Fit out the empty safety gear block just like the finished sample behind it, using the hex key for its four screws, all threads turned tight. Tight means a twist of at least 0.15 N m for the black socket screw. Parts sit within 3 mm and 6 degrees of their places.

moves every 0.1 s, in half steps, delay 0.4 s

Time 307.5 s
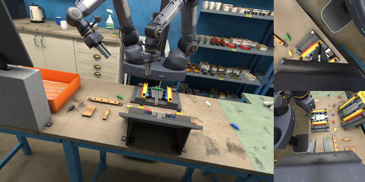C531 R471568445570570491487500401024e468487507 L524592454501600497587501549006e568485498

L502500504502612500500
L502500504502612500500
L502500504502614500500
L502500504500616500500
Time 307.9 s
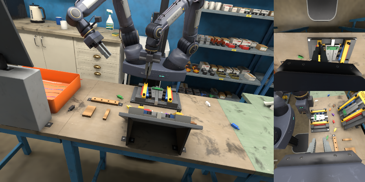C531 R471568445570570491487500401024e468487507 L523592454499600497594500467006e575485491

L502500504500616500500
L502500504500614500500
L502500504502612500500
L502500504502614500500
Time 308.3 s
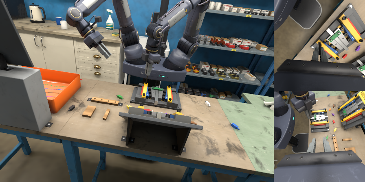C531 R471568445570570491487500401024e468487507 L523592454497600499528500404006e582488482

L502500504500614500500
L504500504500612500500
L504500502500614500500
L504500502502616500500
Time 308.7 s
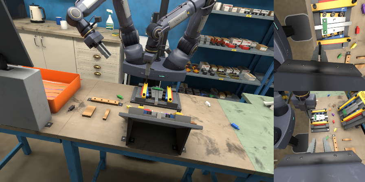C531 R471568445570570491487500401024e468487507 L523592454498600501456500410006e586490477

L502500502502614500500
L502500502500614500500e510520476
L502500504500614500500
L502500502500604500500
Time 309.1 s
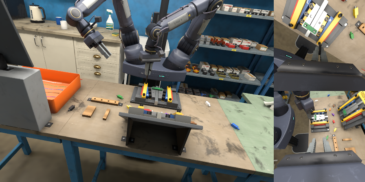C531 R471568445570570491487500401024e468486507 L523592454500600502401500483006e590495470

L502500502502566500500
hold
L502500504500504502500
hold
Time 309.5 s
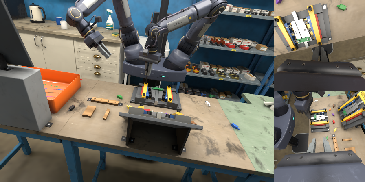C531 R471568445570570491487500401024e468487507 L523592454502600501416501555006e592499466

L502500502
L502498502502498500500
L502490502502492500500
L502484502500478500500
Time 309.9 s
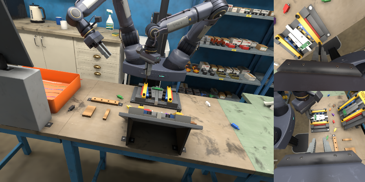C531 R471568445570570491487500401024e468487507 L523592454502600501436501577006e593500464

L502486504500442498500
L502494502500406498500
L500498502500390500500
L500498502500386500500
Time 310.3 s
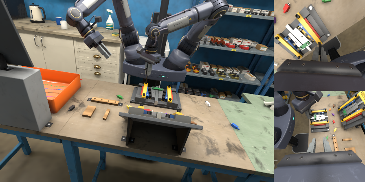C531 R471568445570570491487500401024e468487507 L524591454502600501434500575006e593500464

L502498502500386500500
L502498502500388500500
L502500502500386500500
L500498500500388500500
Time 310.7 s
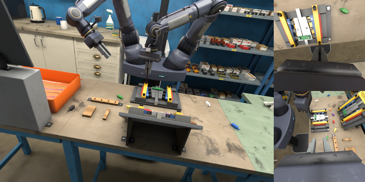C531 R471568445570570491487500401024e468487507 L523590454501600502403500526006e591496469

L500498500500386500500
L502498502500386500500
L502500502500386498500
L502500502500386498500
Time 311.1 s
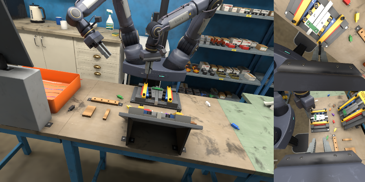C531 R471568445570570491487500401024e468487507 L523590454499600502423500436006e588491476

L502500500500388500500
L502498500500386500500
L502498502500388500500
L502498502500386500500
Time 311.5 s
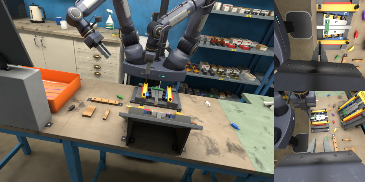C531 R471568445570570491487500401024e468487507 L523590454498600501488501401006e585489481

L504500502500384500500
L504500502500386500500
L502500502500386500500
L502498502500388500500
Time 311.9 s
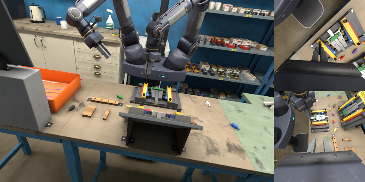C531 R471568445570570491487500401024e468487507 L523590454498600499565501424006e580486487

L502498502500388500500
L502498502500388500500
L502500502500388500500e460502534
L504500502500386500500
